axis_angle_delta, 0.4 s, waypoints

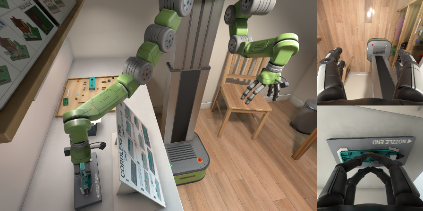R 448 -646 61, 7 -12 -99, 99 13 5, 8, tips 19 -13 146, 18 10 147, -18 6 146, -18 -5 146. L 348 172 252, 0 0 -100, 0 -100 0, 126, tips 18 74 147, 18 -74 147, -18 -74 147, -18 74 147. Base. Camera 895 -472 734, -75 21 -63, 23 97 5

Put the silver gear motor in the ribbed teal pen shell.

right position: -0.1 -0.1 -0.1; rotation: -0.63 0.26 -0.74 0.7; gripper: 0.0; thumb: 0.0 1.0 -0.4; index: 0.0 -1.7 -0.8; middle: 0.0 -1.4 -0.7; ring: 0.0 1.5 -0.8
left position: 0.0 0.0 0.0
base: 0.0 0.0 0.0
